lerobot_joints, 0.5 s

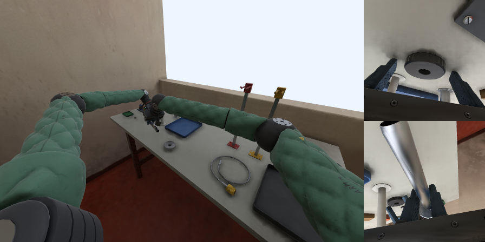R joints 91 -17 -87 76 77 -57 31, 622 586 909, 14 59 -80, -92 37 11, 19. L joints 106 68 -119 65 136 -81 -95, 812 705 838, 6 -56 -83, 99 11 0, 97. Torso joints 502. Camera 141 57 1288, 75 45 -47, 52 -86 0
{"right_j1.pos": 90.7, "right_j2.pos": -17.5, "right_j3.pos": -87.0, "right_j4.pos": 75.9, "right_j5.pos": 77.4, "right_j6.pos": -57.0, "right_j7.pos": 30.5, "right_grip.pos": 17, "left_j1.pos": 106.4, "left_j2.pos": 67.5, "left_j3.pos": -118.9, "left_j4.pos": 64.6, "left_j5.pos": 135.6, "left_j6.pos": -81.3, "left_j7.pos": -95.1, "left_grip.pos": 88, "t1.pos": 501.7}

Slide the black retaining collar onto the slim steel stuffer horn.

{"right_j1.pos": 90.7, "right_j2.pos": -17.5, "right_j3.pos": -87.0, "right_j4.pos": 75.8, "right_j5.pos": 77.5, "right_j6.pos": -57.0, "right_j7.pos": 30.5, "right_grip.pos": 0, "left_j1.pos": 106.1, "left_j2.pos": 67.5, "left_j3.pos": -118.8, "left_j4.pos": 64.5, "left_j5.pos": 135.7, "left_j6.pos": -81.2, "left_j7.pos": -95.3, "left_grip.pos": 52, "t1.pos": 501.7}
